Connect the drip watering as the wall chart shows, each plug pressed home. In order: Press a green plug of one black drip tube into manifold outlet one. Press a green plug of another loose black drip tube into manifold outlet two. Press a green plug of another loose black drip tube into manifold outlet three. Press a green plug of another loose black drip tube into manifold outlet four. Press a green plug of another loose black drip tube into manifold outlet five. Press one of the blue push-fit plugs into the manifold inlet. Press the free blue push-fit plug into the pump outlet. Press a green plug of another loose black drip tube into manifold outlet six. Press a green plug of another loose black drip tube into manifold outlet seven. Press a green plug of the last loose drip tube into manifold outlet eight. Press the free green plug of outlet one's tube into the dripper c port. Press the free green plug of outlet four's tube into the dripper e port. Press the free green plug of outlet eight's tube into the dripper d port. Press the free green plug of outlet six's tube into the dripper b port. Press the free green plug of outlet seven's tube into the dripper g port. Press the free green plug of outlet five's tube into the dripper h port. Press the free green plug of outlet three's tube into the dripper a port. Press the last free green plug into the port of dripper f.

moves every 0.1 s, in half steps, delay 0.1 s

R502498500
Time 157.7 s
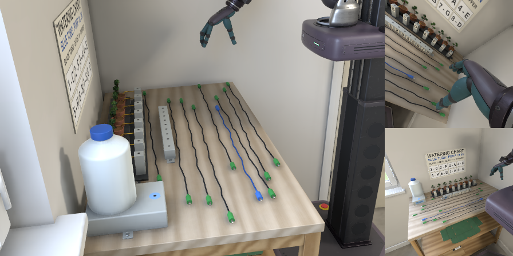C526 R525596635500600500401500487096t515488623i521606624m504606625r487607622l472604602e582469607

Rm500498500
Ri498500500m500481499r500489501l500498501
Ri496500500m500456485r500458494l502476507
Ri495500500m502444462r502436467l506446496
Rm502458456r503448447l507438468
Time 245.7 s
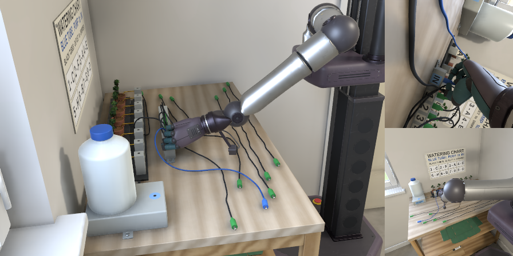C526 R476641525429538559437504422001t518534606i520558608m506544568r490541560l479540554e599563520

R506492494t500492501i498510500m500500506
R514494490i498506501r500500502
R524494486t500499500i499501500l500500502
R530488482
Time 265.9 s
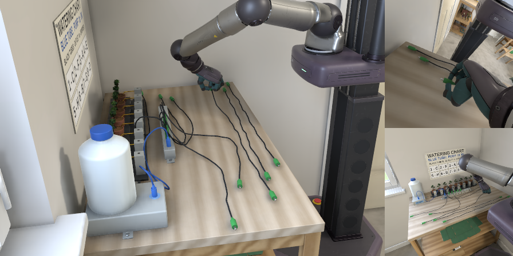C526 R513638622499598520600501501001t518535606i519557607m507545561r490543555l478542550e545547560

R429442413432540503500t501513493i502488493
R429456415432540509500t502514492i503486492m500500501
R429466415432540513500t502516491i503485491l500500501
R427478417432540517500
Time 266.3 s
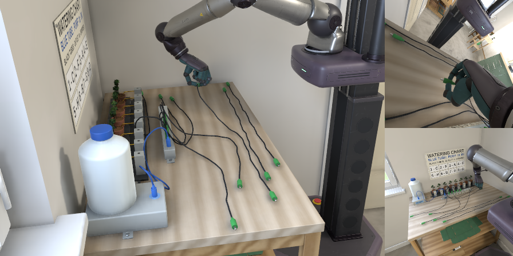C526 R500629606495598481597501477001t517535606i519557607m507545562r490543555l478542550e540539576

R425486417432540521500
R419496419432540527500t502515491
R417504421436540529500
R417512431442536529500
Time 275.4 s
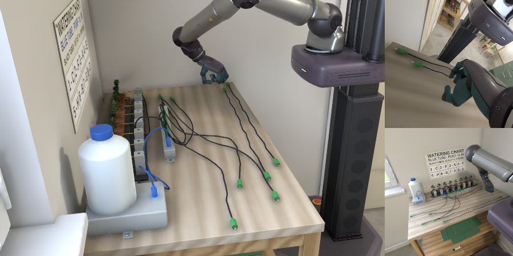C526 R522639635500598520600500498011t517528606i517565607m507543574r490540566l479539560e544546563

R537538592532478502500e496570472
R525530570518486502500
R514520540
R508510520504498500500
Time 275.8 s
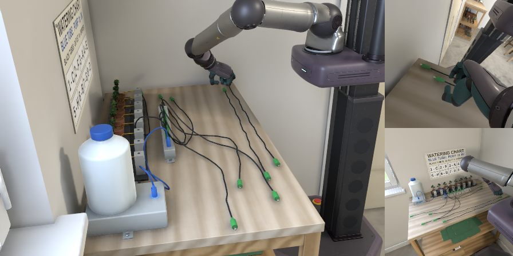C526 R528644651496593537599500510011t517528606i517565607m507543574r490540566l479539560e542555561

hold
R500500502
hold
R502500502
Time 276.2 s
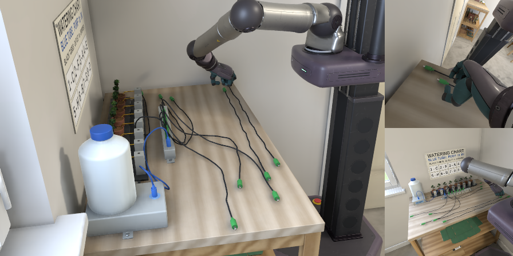C526 R529645652496592538599500511011t517528606i517565607m507543574r490540566l479539560e542556561

R510512510
R516524518
R516536520
R514540518t500505500i500495500
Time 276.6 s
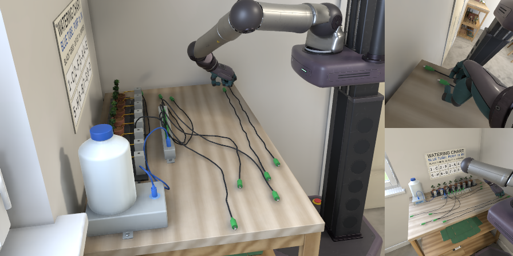C526 R530648654496592538599500511011t517528606i517565607m507543574r490540566l479539560e541558562

R508538510
R506532506i501495500
R504522502i501495500
R502514502t500501500i500495500
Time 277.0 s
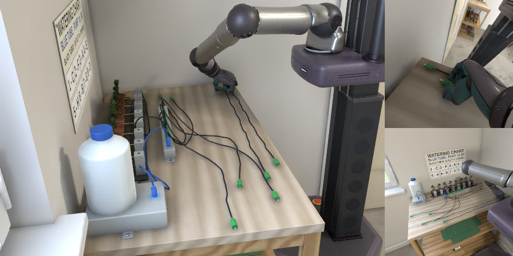C526 R531654655496592538599500511004t517533606i518560608m507543574r490540566l479539560e540562563

Rt501498500i499500500
Rt501509496i501491495m500500499r500500498l500500499
Rt502519489i504482488m500500497r500500497l501500497
Rt503526484i505476483
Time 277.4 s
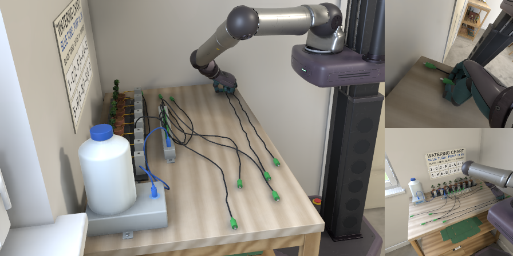C526 R532655655496592538599500511001t518534605i518558607m507543573r490540565l478539559e539562563

Rm500500497r500500497l501501497
Ri505477484m500500497r500500497l501501497
Rm500500497
Ri505476483m500500497r500500497l500500498
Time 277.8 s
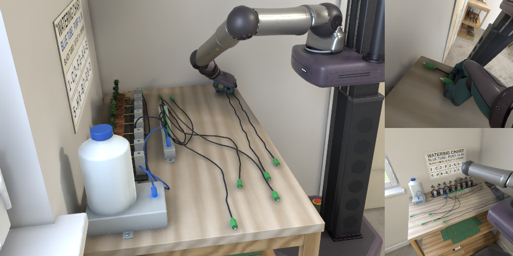C526 R532655655496592538599500510000t518536605i519557607m507543569r490540561l479540555e539562563

Rt504524483m500500497l500500498
R500502502t503523484m500500497r500501497l500500498
R498486498t503521486i505478485m500500497l500501498
R492464492498502502500t503519488i505479487
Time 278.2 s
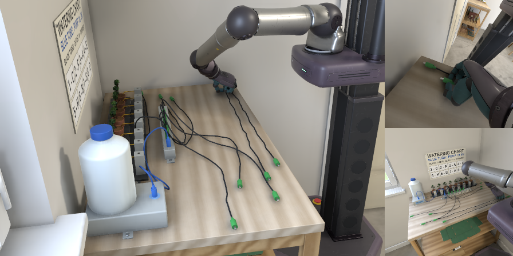C526 R531655655496592538599500510000t518536606i519558607m507543565r490540558l479540553e540562563

R478436472492504504500i504480487m500501498r499501498
R459418450482510506500t502515491i504483490l500501499
R441412425466518512500t501511494i502487493m500501498r500501498l500501498
R427416409452524518500t501508496i502489495m500501498
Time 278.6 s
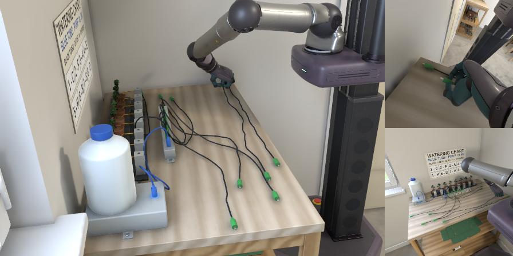C526 R526644649495595532600503507000t518535606i518557608m507544563r490541556l478541551e542550563

R417428397440528525500t501511495i501488494m500501499r500502499
R411440391434528527500t503513493i498488493
R407452387432528527500t503515491i500486491l500500501
R405462385430528525500t504517490i501485490m500500501
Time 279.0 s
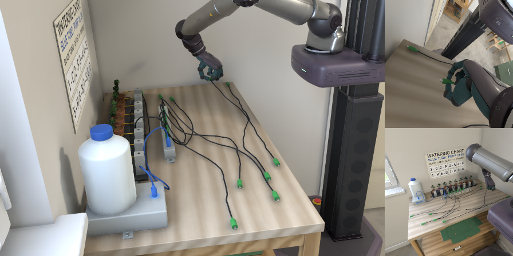C526 R511632630483599500598516487001t517534607i520556608m507545562r490543555l478542550e543534574

R401474385428528521500t503518489i503484489
R397484385426530517500
R395496391424530515500i504484490
R395504397426530513500i503484490
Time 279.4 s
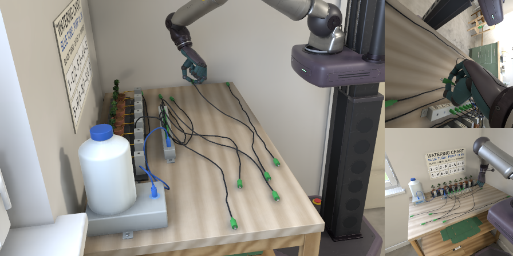C526 R492628608469588465591517463001t517534606i519556608m507545563r490543555l478542551e540532587

R399512411432528513500
R409520427442526511500
R427522449456520508500
R448520467470514506500
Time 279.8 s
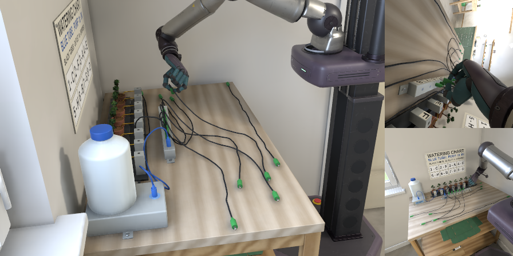C526 R474629592456567441583505444001t517535606i519556608m507545563r490543555l478542551e534542598

R468514480482510504500
R482510490490506502500t503516491i503486491
R492506496494504502500t502511494i502490494m500500499
R496504498t502508496i501492496
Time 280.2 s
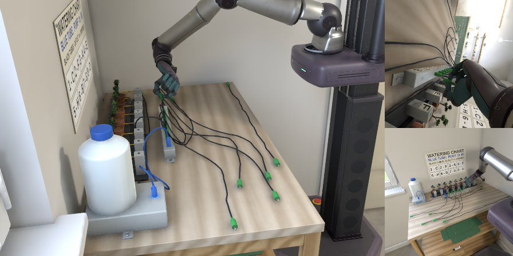C526 R468631588451560436580500439001t517534606i519556608m507545563r490543555l478542551e532546601

hold
Rt502509496
Rm500500501
hold
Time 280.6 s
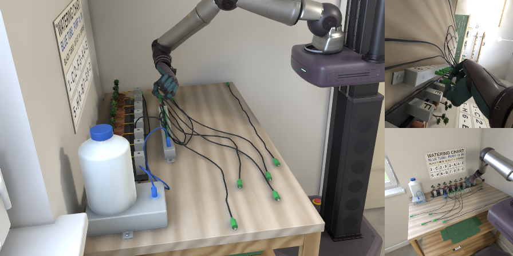C526 R467632588450559436579500439002t518534606i518557608m507545562r490543555l478542551e532547602

hold
hold
hold
R506506500490500508500
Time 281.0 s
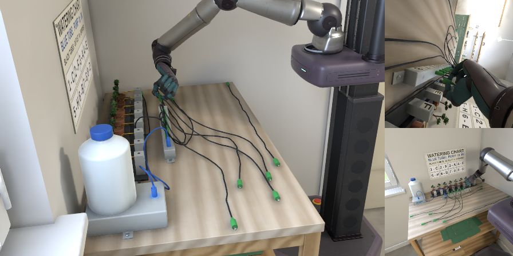C526 R467632588450559436579500439002t518534606i518557608m507545563r490543555l478542551e532547602

R508512498480500514500
R510518500472500520500
R510520500470500522500
R510526500474500520500
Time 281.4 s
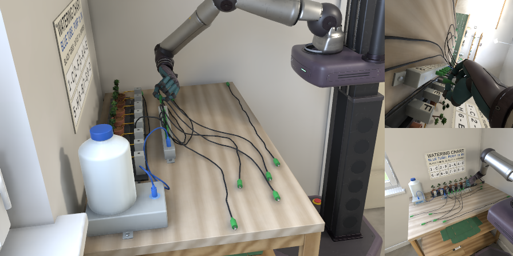C526 R468633587446547430579500439002t518534606i518557608m507545563r490543555l478542551e531550606

R508528498480500516500
R506522498488500510500
R502514500
R502508500
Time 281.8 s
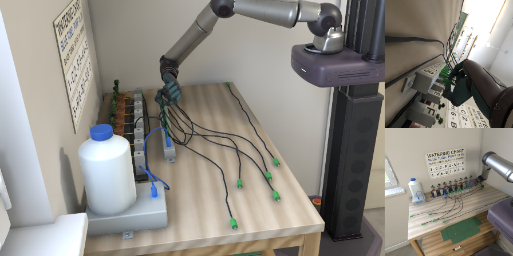C526 R469637587442533426579500439002t518534606i518557608m507545563r490543555l478542551e530556609

R502506500
R502506500
R502508502
R502510504
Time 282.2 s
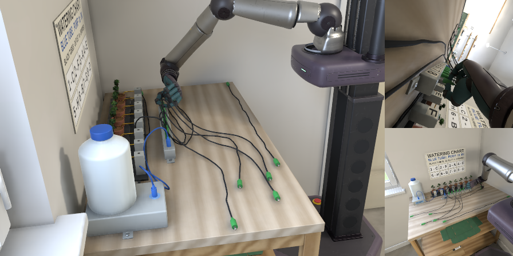C526 R469639587442533425579500439002t518534606i518557608m507545563r490543555l478542551e529557609

R500512506
Rt501511495i502490495
Rt502512494i503488494
Rt502514493i503487492
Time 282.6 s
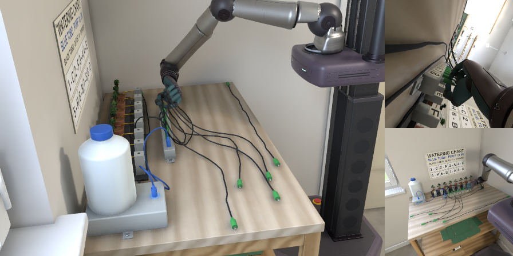C526 R469640587442533425579500439002t517535606i519557609m507545563r490543555l478542551e529558610

Rt503515492i501484490
Rt503515492i498482487
Rt505516491
hold
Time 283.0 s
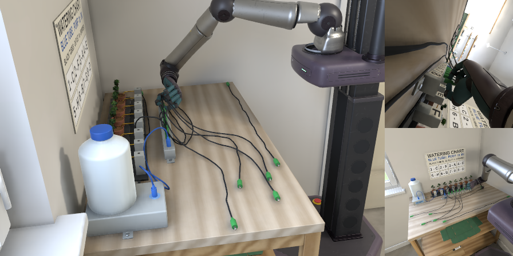C526 R469641588442533425579500439001t516536605i519558609m507545563r490543555l478542551e529558610

hold
R498510502502504498500t505519489i505480486
R496518504504508496500t506524484i506476481
R496524506506518496500i506475480
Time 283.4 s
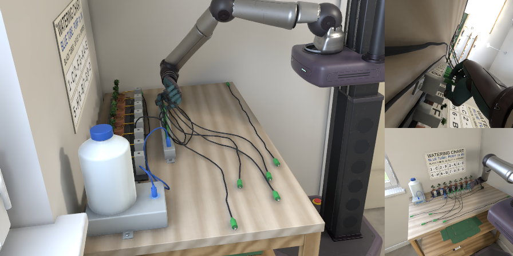C526 R468641588442533426578500438001t516536605i518558608m507545563r490543555l478542551e529558610

R498526508506528496500t506524484
R498526508506542496500t505524484
R500528508504548498500
R500526508502536498500
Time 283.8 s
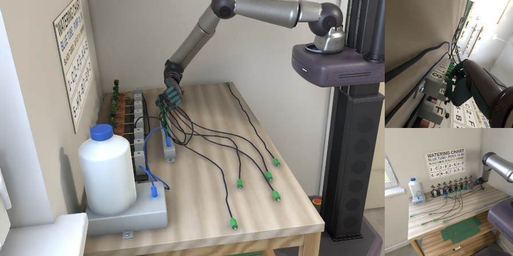C526 R468642588430536438566500425000t515537604i518559608m507545563r490543555l478542551e530552608

hold
R498518510502506500500
hold
hold
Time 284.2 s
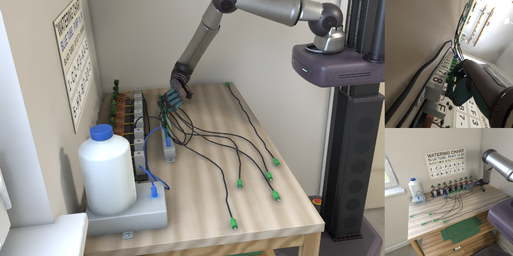C526 R468643588424537447557500418000t514538604i518559608m507545563r490543555l478542551e531550607

R498516510502502500500
hold
hold
R504502498t504512494i503484492
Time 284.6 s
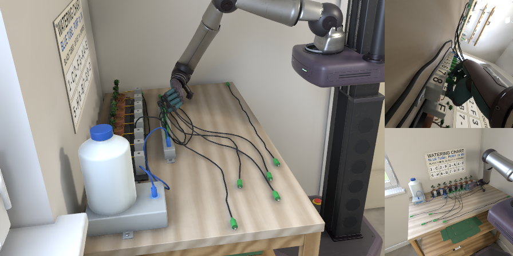C526 R468643588424537447557500418000t514538604i518560608m507545563r490543555l478542551e531550607

R510490490t500500499i500499500
R510490488t500498500i500502500
R508492490t499497500i499504500
R508492494t500494500i499507499m500499503r500499502l500499501
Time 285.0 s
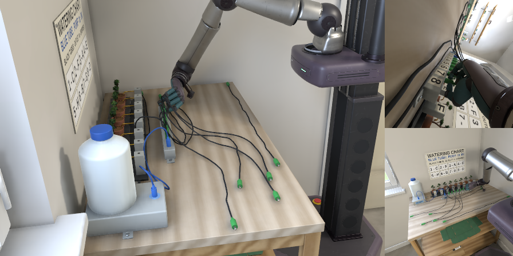C526 R468642588423538448556500417004t514534605i518561608m507545563r490543555l478542551e531548606

R512494498t501493501m500499507r500498506l501497503
R518494506t503494501i500503500m500498507r500499504l501498505
R524494516t503495501m500499507r500497504
R530488522t503498501i500499500m499500505r500499505l500500502
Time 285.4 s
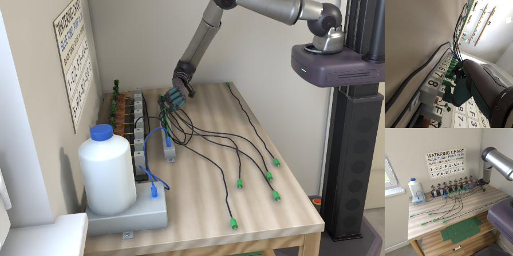C526 R471641588423537448556500417013t517527606i518566608m507543570r490541560l479539555e532546606

R532482522t501501500r500499505l500501503
R524484516t500503500
Rm500500501r500500502
Rl500500501
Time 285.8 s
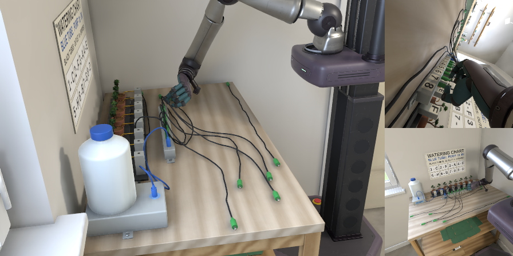C526 R475639591423537448556500417012t518528607i517566608m506543573r490540565l478540558e533543607

hold
hold
R512476512502496496500l501499501
R524456528506492492500
R543444554518480478500
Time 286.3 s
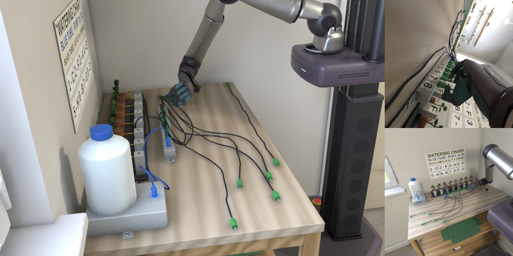C526 R477636593425539447558500419011t518529606i517566608m506543574r490540566l479539559e534540607

R557448573532468466500
R565460587542458458500
R569472593546456456500
R569484597550454457500
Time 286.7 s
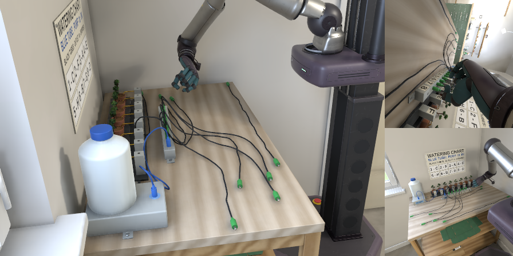C526 R488629606449565444574501433011t518529606i517566608m506543574r490540566l479539559e537534605

R571492599554454461500
R571498599556454465500
R573504599558456469500
R573510599560456473500
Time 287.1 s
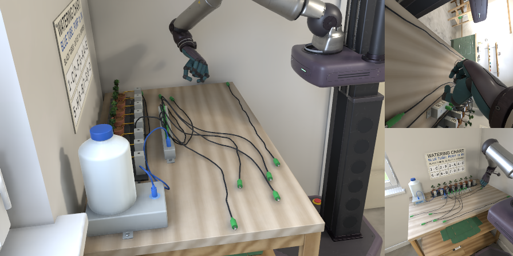C526 R502630624479589460590501456011t518529606i517566608m506543574r490540566l479539559e536535599

R575514601562454475500
R575520601564454481500e499532424
R577524603566454485500
R579530605566454491500
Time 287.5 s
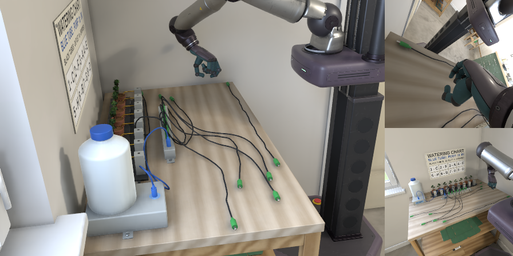C526 R516633643497600493598501482011t518529606i517566608m506543574r490540566l479539559e536540587

R579538607564454493500e507572400
R575542603560458497500e507588404
R567546593554462501500
R555542573540472504500
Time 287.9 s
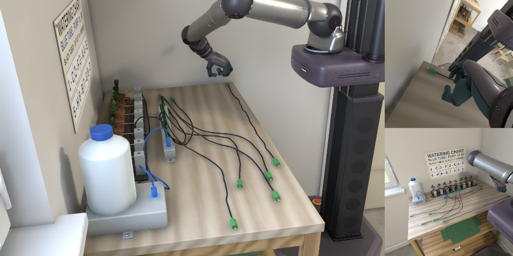C526 R529641662497596528600501508011t518529606i517566608m506543574r490540566l479539559e537552572

R541536554524482502500
R524522532
hold
R504504504502500500500
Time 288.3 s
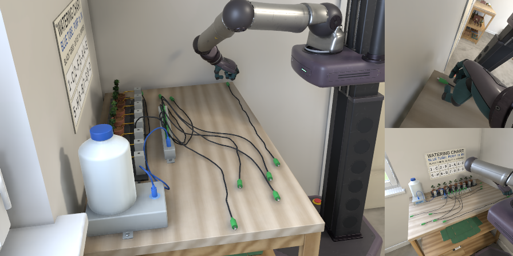C526 R534645669494593537599500516011t518529606i517566608m506543574r490540566l479539559e537558570

hold
hold
R508512510500504500500
R514524518500508500500
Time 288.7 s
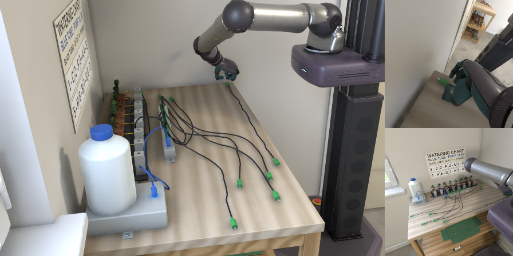C526 R534646669494592538599500515011t518529606i517566608m506543574r490540566l479539559e537559570

R516536522500512500500
R514540518500510500500t500505500i501495500
R508538510
R506532504i501495500
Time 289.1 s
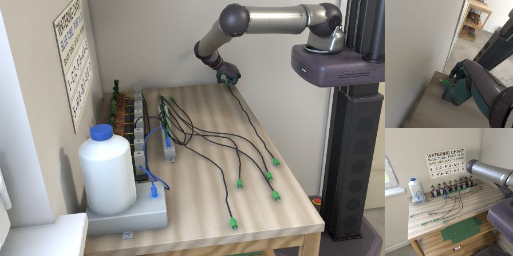C526 R536652673497592538600500509006t518532607i518562608m506543574r490540566l479539559e534563574

R502522502500502502500i500495500
R502514500t500501500i500495500
Rt500498500i500499500
Rt501507496i502491495m500500499r500500499l500500499
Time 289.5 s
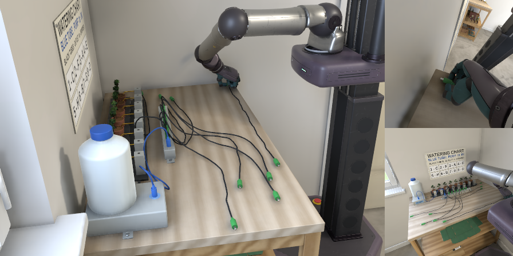C526 R537655673496592538600500508003t518533606i518559608m506543574r490540566l479539559e534565575

Rt502517490i504484489m500500497r500500497l500500497
R500504502t503524484i505478483
Rt503522486i505479485m500500497r500500497
Rt503524485i505477485m500500497r500500497l501501498
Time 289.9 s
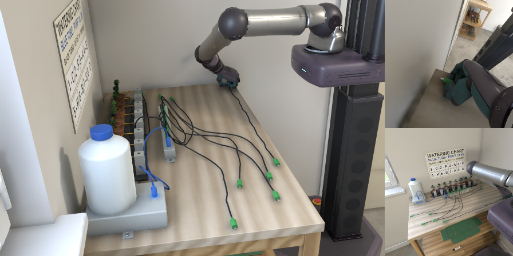C526 R536655673496592538600500508000t518535605i519557606m506543571r490540563l479539556e534565575

Rm500500497l501501498
Ri505477484m500500497r500500497l501501498
Rm500500497r500500497l500500498
R500500502t503522485i505478484m500500497l500500498
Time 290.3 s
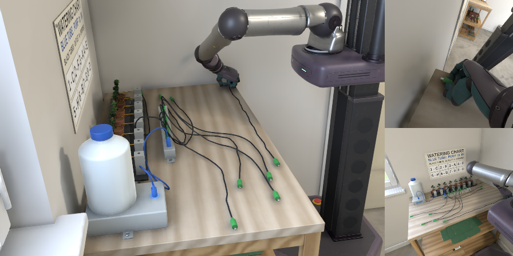C526 R536655673497592538600500508000t518536605i519557607m506543567r490540560l479540554e534565575

R498486498t502520487i504480486m500500497r500501497l500500498
R494466492t502518489i504481488l500501498
R478440472494502500500t501516491i503483490m500501498
R461424450486506498500t501512493i503487492m500501498r499501498l500501499
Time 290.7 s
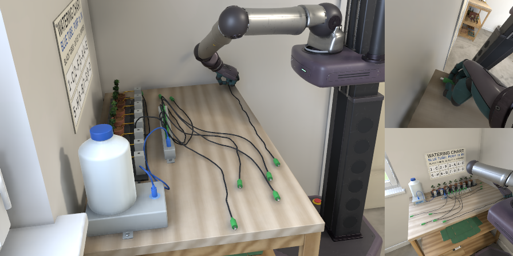C526 R535650671497593537600500508000t518536606i519557608m506544564r491541557l479541551e535562573

R441418427474514498500t500507496i501491495m500501498l500501498
R429422409460522498500m500501498r499501499l500501499
R419430399450528501500t501510495i502489494m500501499r500502500
R415440395444532503500t501511494i502488493r500502500
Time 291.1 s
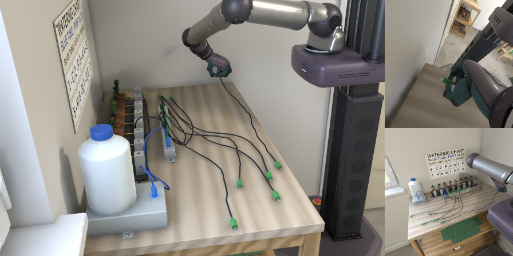C526 R523637655500598518600501497002t517535606i518557608m506545562r490542556l478542550e536549576

R413452391440534505500t502513493i503486492m500500501
R411460389438534509500t502515492i503485491
R409468389436534513500i503485490
R407476389436534517500
